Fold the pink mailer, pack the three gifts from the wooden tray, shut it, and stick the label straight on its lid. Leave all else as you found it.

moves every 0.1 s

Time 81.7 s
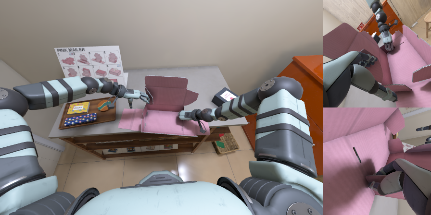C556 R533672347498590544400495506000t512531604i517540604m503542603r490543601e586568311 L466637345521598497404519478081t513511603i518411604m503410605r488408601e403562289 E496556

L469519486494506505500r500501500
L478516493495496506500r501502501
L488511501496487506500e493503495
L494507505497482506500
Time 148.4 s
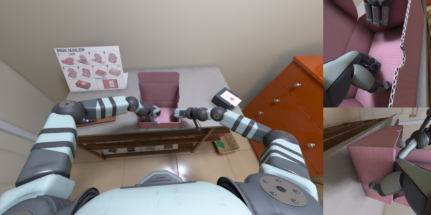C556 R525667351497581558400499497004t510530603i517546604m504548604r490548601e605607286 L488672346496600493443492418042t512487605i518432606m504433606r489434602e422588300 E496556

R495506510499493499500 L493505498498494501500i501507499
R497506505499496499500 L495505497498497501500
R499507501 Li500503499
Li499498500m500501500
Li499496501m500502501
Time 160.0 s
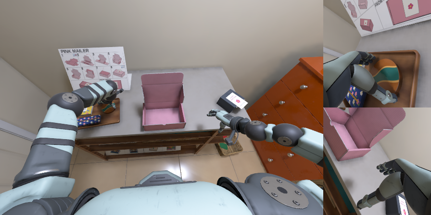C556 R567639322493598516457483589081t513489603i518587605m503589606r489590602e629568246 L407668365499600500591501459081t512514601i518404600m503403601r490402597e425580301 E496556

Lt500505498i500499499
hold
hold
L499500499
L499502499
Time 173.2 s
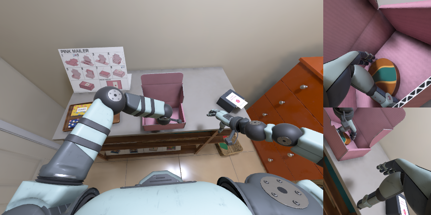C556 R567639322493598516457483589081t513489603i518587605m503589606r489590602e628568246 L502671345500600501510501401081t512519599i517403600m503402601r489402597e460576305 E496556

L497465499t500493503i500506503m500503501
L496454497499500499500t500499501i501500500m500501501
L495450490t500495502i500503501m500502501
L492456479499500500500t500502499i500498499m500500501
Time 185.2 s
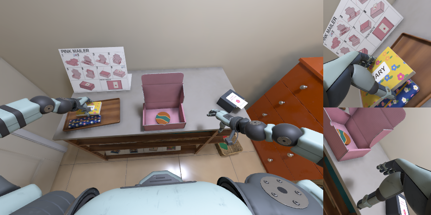C556 R567639322493598516457483589081t513489603i518587605m503589606r489590602e629568246 L395649344500600502516502401081t511507604i518411604m503413605r489413602e382565260 E496556

L549496478e502497503
L550498478500502500500
L549499478
L551499478
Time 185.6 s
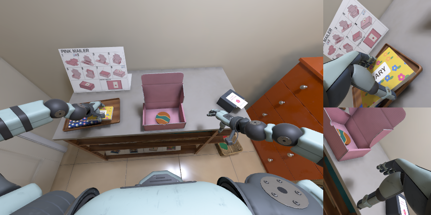C556 R567639322493598516457483589081t513489603i518587605m503589606r489590602e629568246 L413648336500600502514502401081t512508604i519412605m503414606r489413602e383563263 E496556

L550499478500501499500
L550500478
L551500479500502500500e529492537
L552500481e539491543
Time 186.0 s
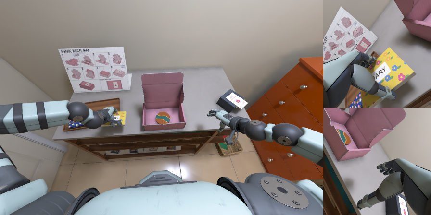C556 R567639322493598516457483589081t513489603i518587605m503589606r489590602e629568246 L437648327500600502512502401081t512508604i519412605m503414606r489413602e391560276 E496556

L553499485499501499500e550491546
L555499489t502471502i499513503r500507501e560492546
L555499492
L555500495500501500500
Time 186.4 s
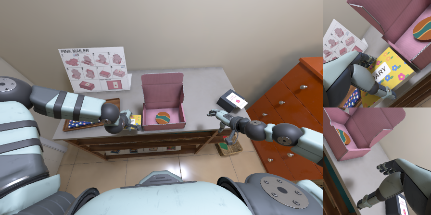C556 R567639322493598516457483589081t513489603i518587605m503589606r489590602e629568246 L456648324500600501511501401081t512508604i518412605m503414606r489414602e414556294 E496556

L554499498
L554499500
L554499501500500499500e563495509
L552500504
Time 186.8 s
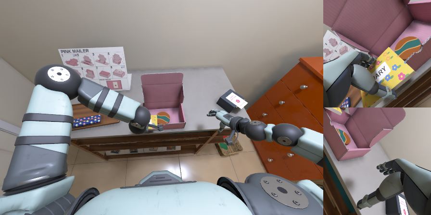C556 R567639322493598516457483589081t513489603i518587605m503589606r489590602e628568246 L478648324500600501511501401081t513508604i518412604m503414606r489414602e440555303 E496556

L548499513
L542499523
L530500536
L519504543t499472502i499513503m501506500
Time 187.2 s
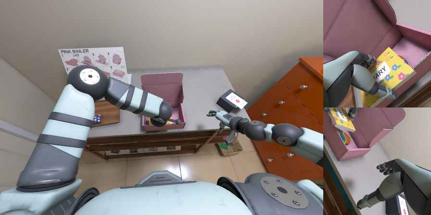C556 R567639322493598516457483589081t513489603i518587605m503589606r489590602e628568247 L498649335500600501511501401081t513508604i518412604m503414606r489414602e454557304 E496556

L508520534e504527505
L503535519e503535505
L500539507e506534504
L499533501
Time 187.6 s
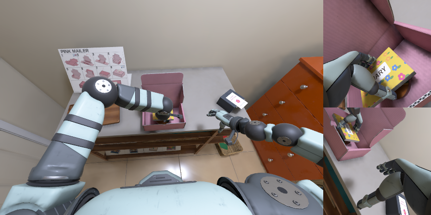C556 R567639322493598516457483589081t513489603i518587605m503589606r489590602e628568246 L501659345500600501510501401081t513508604i518412605m503414605r489414602e457568305 E496556

L499524498
L498514498
L498506499
hold
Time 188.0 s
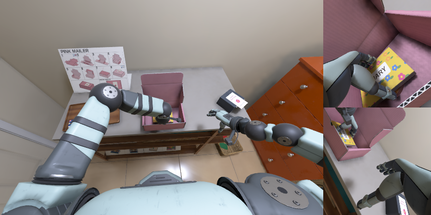C556 R567639322493598516457483589081t513489603i518587605m503589606r489590602e628568246 L501668345500600502510502401081t513508604i518412605m503414605r489414602e458573305 E496556

hold
hold
hold
hold
hold
L498499499
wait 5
L500500499
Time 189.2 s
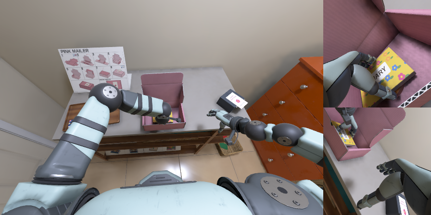C556 R567639322493598516457483589081t513489603i518587605m503589606r489590602e628568246 L501668345500600502510502401081t513508604i518412605m503414605r489414602e458573305 E496556

L500502499t498472502i499512503r501507502
L499503498
L499503498
L499504498
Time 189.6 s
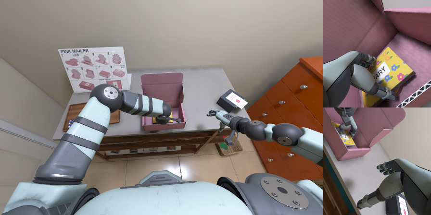C556 R567639322493598516457483589081t513489603i518587605m503589606r489590602e628568246 L501669345500600502510502401081t511508603i518412604m503414605r489414603e458574305 E496556

L499504499r501505501
L499498499
hold
L499499499t501471502i500512503r500505501
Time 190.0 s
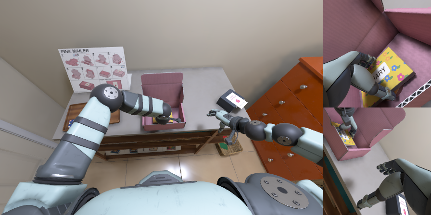C556 R567639322493598516457483589081t513489603i518587605m503589606r489590602e628568246 L501669346500600502510502401081t511508603i518412605m504414605r489414603e458574305 E496556

hold
hold
hold
hold
hold
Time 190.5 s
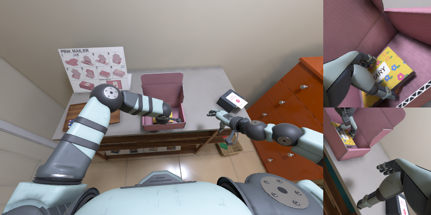C556 R567639322493598516457483589081t513489603i518587605m503589606r489590602e628568246 L501669345500600502510502401081t512508603i518412604m504414605r489414603e458574305 E496556

hold
Lt501477503i499510503m500505501r500504501
Lt500492502i500503501m500502500r500502500
Lt500501500i500499500m500499500r500499500
hold
Li500499499m500499500r500499500
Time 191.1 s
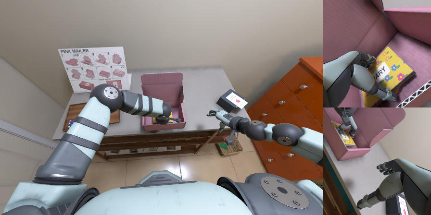C556 R567639322493598516457483589081t513489603i518587605m503589606r489590602e628568246 L501669345500600502510502401081t512511603i518411604m503413605r489413603e458574305 E496556

Lt500499500i500498499m500499500r500499500
Lt500501500i500497499m500497500r500497499
Lt500505498i500491495m500494498r500493497
Lt501507497i500488493m500494497r500493496
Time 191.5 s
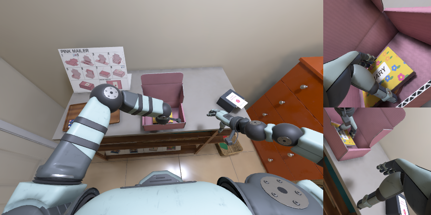C556 R567639322493598516457483589081t513489603i518587605m503589606r489590602e628568246 L501669345500600502510502401081t512512602i518409603m503410605r489410602e458574305 E496556

Lt501504498i500494497m500496498r500495498
Lt501501499i500498499r501499499
Lt500499500i500502500
Li500501500
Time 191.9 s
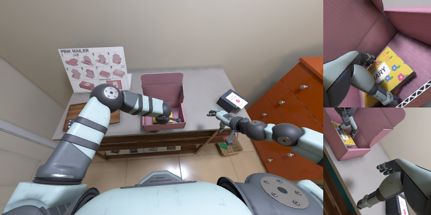C556 R567639322493598516457483589081t513489603i518587605m503589606r489590602e628568246 L501669345500600502510502401081t513515601i517407602m503406603r490406599e458574305 E496556

Li500501500
hold
Li500497498
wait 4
L499492499t500497502i500504502m500503502r500501501
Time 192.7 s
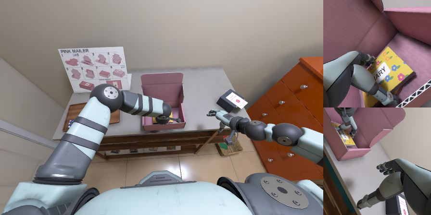C556 R567639322493598516457483589081t513489603i518587605m503589606r489590602e628568246 L501669345500600502510502401081t512515601i517409603m503406603r490406599e458574305 E496556

L499481499499500500500t500494503i500508502m500506502r500504503
L499465499t500491504i500511502m500510502r500508503
L498455497499500500500t500489503i500506501m500511501r500511502
L494457484t500495501i501500500m500501500r500510500
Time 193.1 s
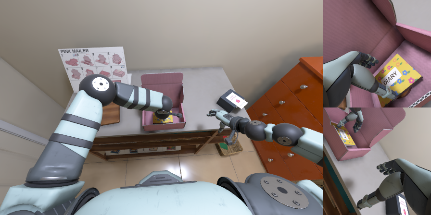C556 R567639322493598516457483589081t513489603i518587605m503589606r489590602e628568246 L500654344500600500510500401075t513506605i517419606m503417605r490415602e456565305 E496556

L488468470499500501500t500492502i500505500m500503500
L476482462t500499500i500500499r499500500
L464492464t500497500i500502500m500505500r500501500e474489499
L453497475t500492500i500501500m500502500e460495499
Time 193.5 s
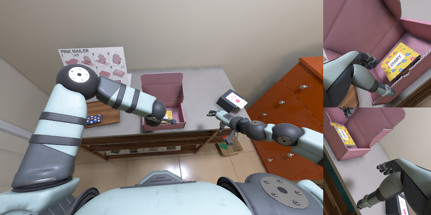C556 R567639322492598516457483589081t513489603i518587605m503589606r489590602e628568246 L490648330500600500510500401070t513502605i517420605m504419605r490419602e448556304 E496556

L446498488500499500500t500502499i501500500e452495496
L443498495t500501499m500501500r500501500
L442498496500499500500t500503499i500499500
L441498496500499500500
